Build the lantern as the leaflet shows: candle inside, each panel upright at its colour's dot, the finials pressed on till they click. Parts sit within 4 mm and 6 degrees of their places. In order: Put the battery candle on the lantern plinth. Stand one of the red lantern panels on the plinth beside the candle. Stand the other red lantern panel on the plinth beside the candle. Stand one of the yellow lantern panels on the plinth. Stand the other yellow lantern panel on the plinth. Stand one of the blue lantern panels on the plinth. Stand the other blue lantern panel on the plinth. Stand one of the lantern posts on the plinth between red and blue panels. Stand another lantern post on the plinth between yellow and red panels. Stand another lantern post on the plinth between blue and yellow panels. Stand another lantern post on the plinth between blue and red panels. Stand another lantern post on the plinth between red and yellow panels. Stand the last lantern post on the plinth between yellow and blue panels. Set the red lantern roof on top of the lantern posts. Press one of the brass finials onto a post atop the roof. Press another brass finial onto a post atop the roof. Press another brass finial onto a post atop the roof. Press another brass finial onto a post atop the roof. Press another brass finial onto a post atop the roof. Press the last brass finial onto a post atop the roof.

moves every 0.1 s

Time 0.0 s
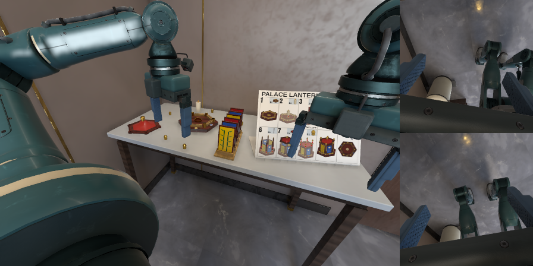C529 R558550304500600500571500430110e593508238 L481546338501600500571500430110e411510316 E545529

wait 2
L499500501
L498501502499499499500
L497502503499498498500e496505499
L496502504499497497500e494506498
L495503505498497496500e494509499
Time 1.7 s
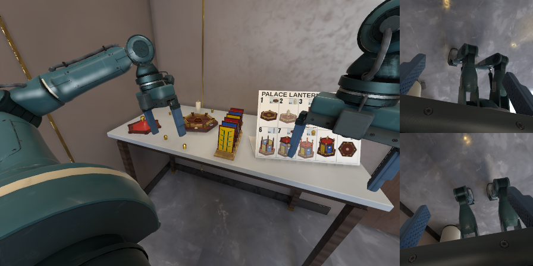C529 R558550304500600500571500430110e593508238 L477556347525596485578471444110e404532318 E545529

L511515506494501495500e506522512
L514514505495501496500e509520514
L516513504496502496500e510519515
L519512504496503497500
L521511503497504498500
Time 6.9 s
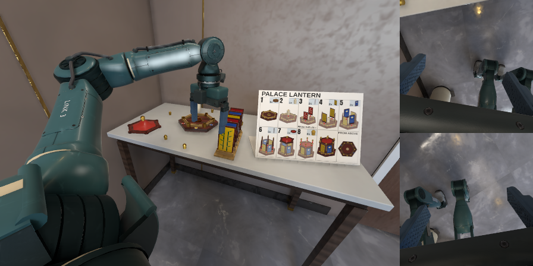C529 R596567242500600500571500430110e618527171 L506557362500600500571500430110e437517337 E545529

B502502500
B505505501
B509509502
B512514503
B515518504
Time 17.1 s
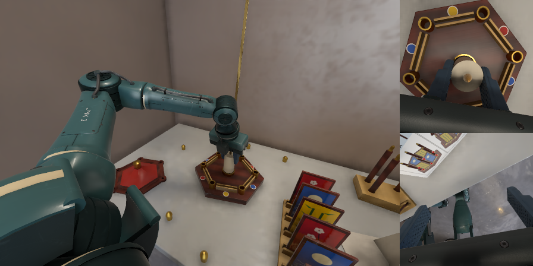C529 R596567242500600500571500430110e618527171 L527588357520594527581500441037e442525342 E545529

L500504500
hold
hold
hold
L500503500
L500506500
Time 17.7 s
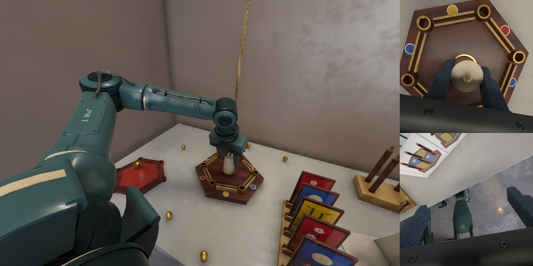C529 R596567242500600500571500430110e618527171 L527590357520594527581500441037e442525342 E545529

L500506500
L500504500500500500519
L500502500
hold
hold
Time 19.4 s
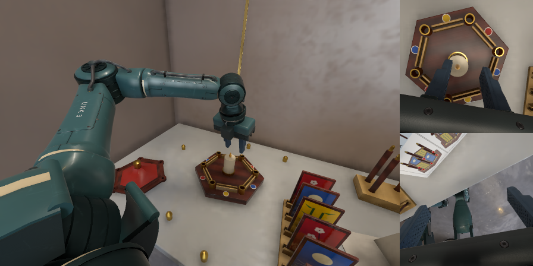C529 R596566242500600500571500430110e618527171 L530574355521595525578499437040e444519341 E545529

L528482478496524505500
L529487477496526505500
L528490477496526505500e531490500
L526491478497526505500e531491499
L526493479498526506500e533493498
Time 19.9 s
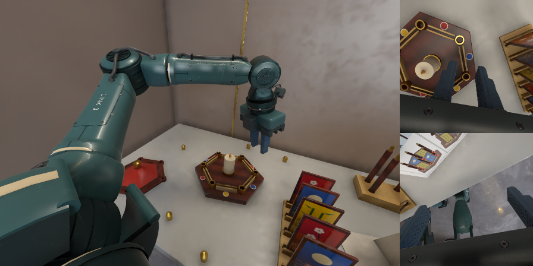C529 R596567242500600500571500430110e618527171 L546566342519598508538500408028e460513341 E545529

L525493480498526506500e534496497
L525493480498527506500e535496495
L525493480499527506500
L526494479500526506500
L528495479501526506500
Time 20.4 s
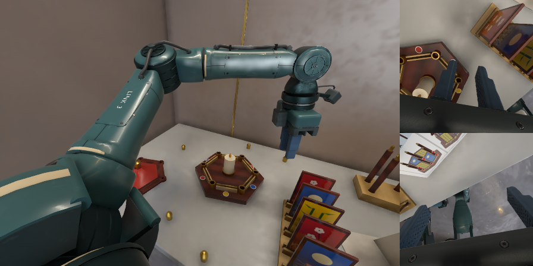C529 R596566242500600500571500430110e618527171 L559562331509600499489500401028e480511338 E545529

L529496479502526506500
L529500479502524505500e539499483
L527505480502520504500e535500483
L519509486501512502500
L510511493
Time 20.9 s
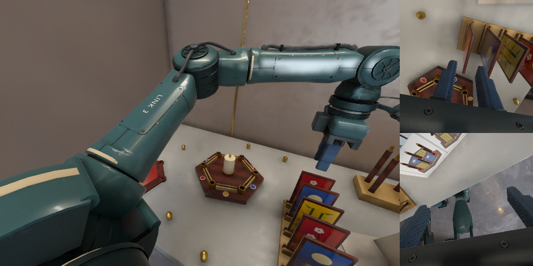C529 R596567242500600500571500430110e618527171 L573563321500600500452500412028e499512330 E545529

L504508498
hold
hold
hold
L499507500
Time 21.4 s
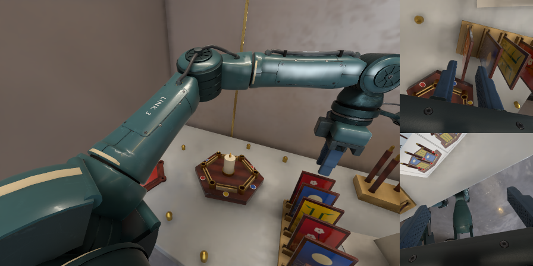C529 R596567242500600500571500430110e618527171 L575565320500600500452500412028e500513330 E545529

L498516500
L498524500
L499527500
L500522500
L500513500
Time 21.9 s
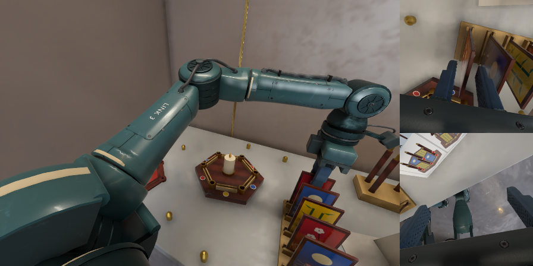C529 R596567242500600500571500430110e618527171 L574577320500600500452500412028e500518333 E545529

L500506500e500499499
L500504500
L500502500
hold
L500500500500500500472
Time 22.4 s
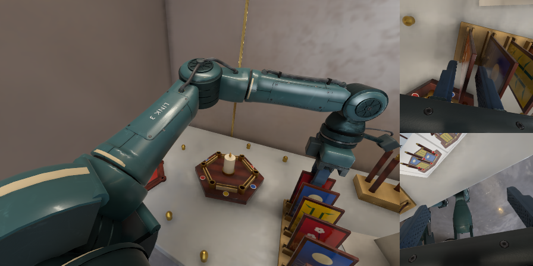C529 R596566242500600500571500430110e618527171 L574578320500600500452500412028e500518333 E545529

hold
hold
hold
hold
hold
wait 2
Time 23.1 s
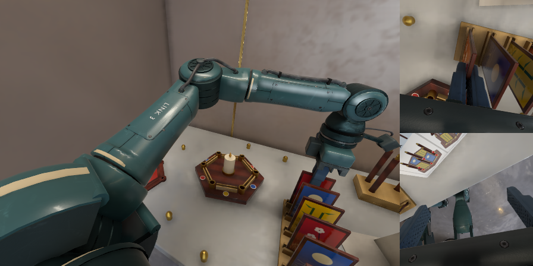C529 R596566242500600500571500430110e618527171 L574578320500600500452500412004e500518333 E545529

L500496499
L500492499
L500487500
L499483502
L495479508500502500500
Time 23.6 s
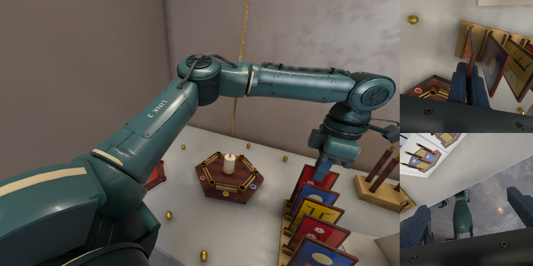C529 R596566242500600500571500430110e618527171 L574572321500600500452500412004e500516332 E545529

L489476517500506500500
L481478529500514500500
L474483538500521500500e473497512
L471489543500525500500e471500513
L471492544500527500500e472505513
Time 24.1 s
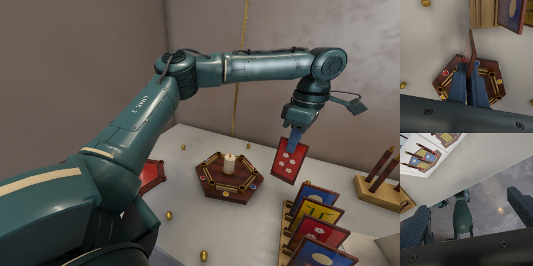C529 R596566242500600500571500430110e618527171 L561563339501600500426500433004e488514337 E545529

L471495545500527500500e474508512
L471498545500526500500e474508510
L473503542500523500500
L476508536500519500500
L484512524500512500500
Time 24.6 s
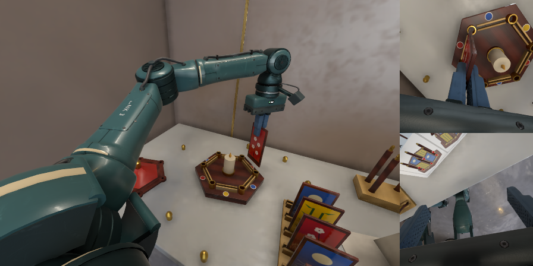C529 R596566242500600500571500430110e618527171 L547564361501600499405501469004e475519342 E545529

L492513512
L497509505
hold
hold
L500500499
L500501499
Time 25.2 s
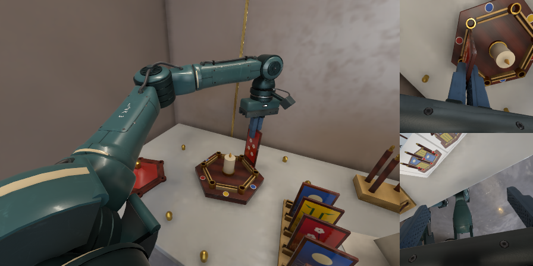C529 R596566242500600500571500430110e618527171 L546567362501600500404501471004e473522344 E545529

L495504500501500495500
L491508501502499489500
L488510500502499486500
L490509499501500488500
L494506499500500493500
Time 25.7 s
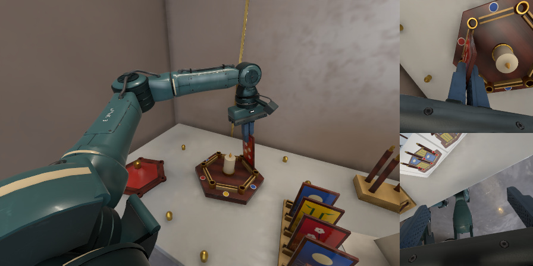C529 R596566242500600500571500430110e618527171 L541571362520598503407519470004e459526345 E545529

L498504500
L499503499
L498503499
L499503499499500503500e504496499
L502503500498500506500
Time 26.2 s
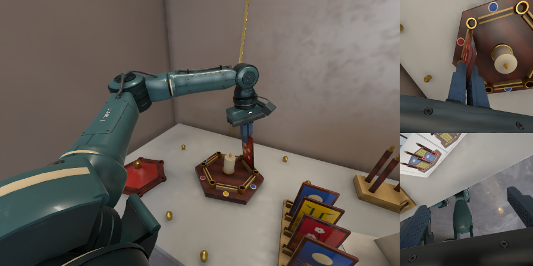C529 R596566242500600500571500430110e618527171 L541571362519598503406519470004e457526345 E545529

L508504501498500511500
L512504502499500513500
L508502500500500509500
L503501500
hold
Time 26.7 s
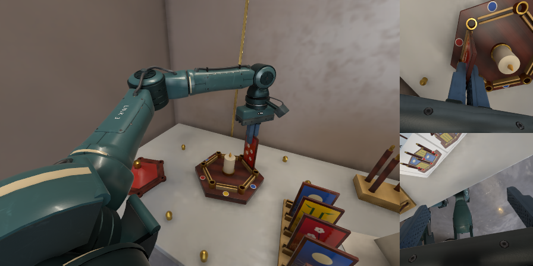C529 R596566242500600500571500430110e618527171 L544573363505600501405506470004e469524345 E545529

hold
L503502500500500503500
L505505500499500505500
L504506500499500504500
L502505500500500501510
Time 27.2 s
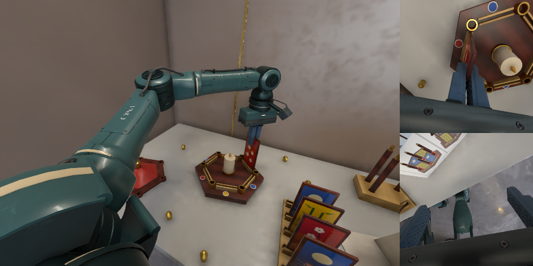C529 R596566242500600500571500430110e618527171 L546575363500600500405501470006e473524344 E545529

L500502500501500500508
hold
hold
L500499500
L500494500
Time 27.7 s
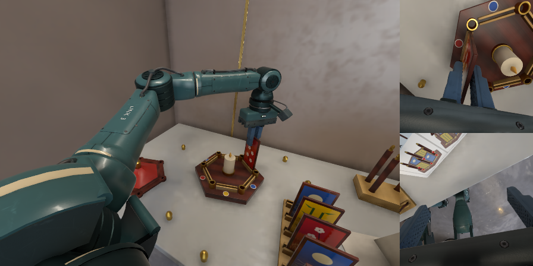C529 R596566242500600500571500430110e618527171 L546575363500600501405501470012e473524344 E545529

L500488500
L500479500
L501472498500500500516
L502471489500498500500e503484495
L504475477500495500500
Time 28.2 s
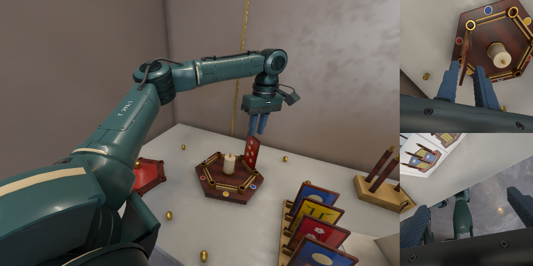C529 R596567242500600500571500430110e618527171 L546563359501600501405501468026e474520343 E545529

L506482463500491500500
L508489454500487500500
L509494450500484501500e506487493
L509497449499482500500
L509499449499481500500
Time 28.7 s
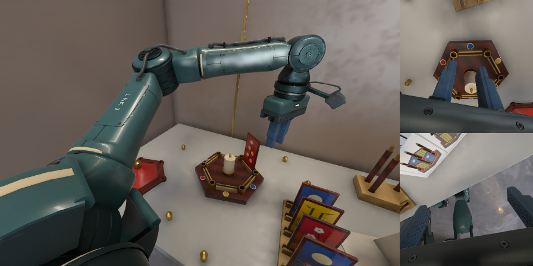C529 R596567242500600500571500430110e618527171 L551558334500600501418501443028e476513340 E545529

L508500449500481500500
L509500449500482500500e515486489
L509501449499482500500e517485487
L509502449499482500500
L509504450500483500500
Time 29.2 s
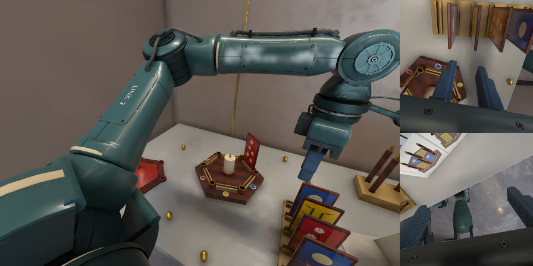C529 R596567242500600500571500430110e618527171 L556558306500600500441500419028e485506334 E545529

L508508454500486500500
L506513460499489500500e518493487
L504515474499493500500
L502514487
L501509495
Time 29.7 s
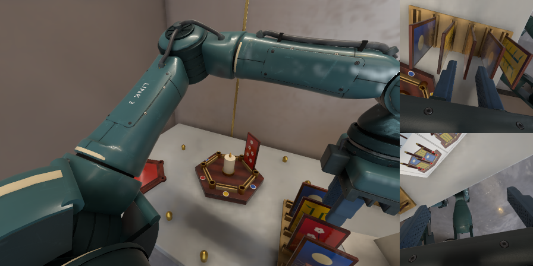C529 R596566242500600500571500430110e618527171 L558565291499600500453500412028e494503328 E545529

hold
hold
hold
L498506499
L497514498500500499500
L498523498
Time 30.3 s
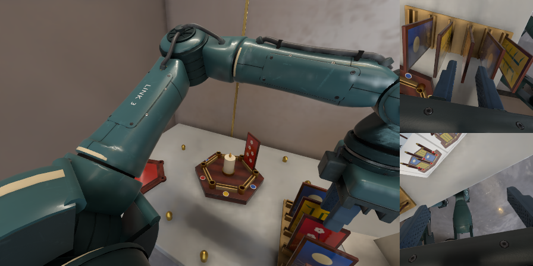C529 R596566242500600500571500430110e618527171 L558568291500600500453500412028e494505329 E545529

L499527499
L500521500
L500512500
L500506500
L500504500e500498499
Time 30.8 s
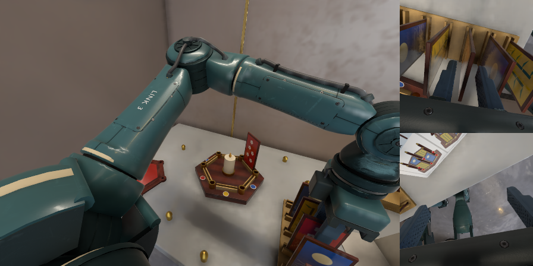C529 R596566242500600500571500430110e618527171 L558577290500600500453500412028e496509331 E545529

hold
hold
hold
L500500500500500500472
hold
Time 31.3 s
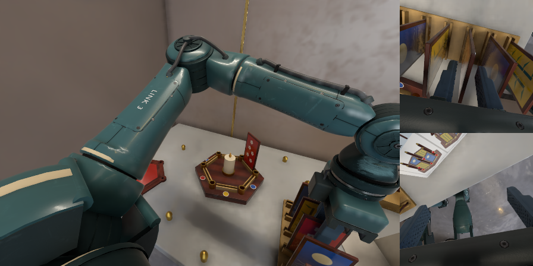C529 R596567242500600500571500430110e618527171 L558578290500600500453500412023e496508330 E545529

hold
hold
hold
hold
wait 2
L500497500
